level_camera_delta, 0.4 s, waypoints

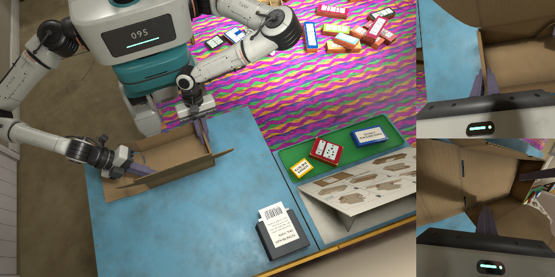R -255 861 298, 70 72 -7, 71 -67 23, 0. L -92 881 438, 11 93 -36, -95 -1 -33, 9. Base. Camera 917, -8 89 45, 100 9 0

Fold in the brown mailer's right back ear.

R464496517511505501504 L498500502500502501498 B500500500
